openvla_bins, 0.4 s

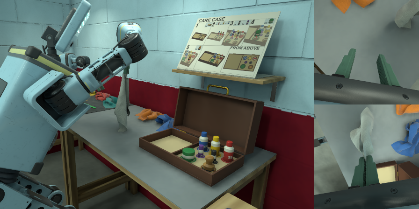R -167 -177 1221, -1 97 23, 74 -14 66, 2. L -368 -103 1473, 52 85 8, -22 23 -95, 43. Base. Camera 477, 3 -97 -25

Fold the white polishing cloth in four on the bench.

133 106 137 122 130 123 0 135 128 130 114 171 103 100 128 128 128
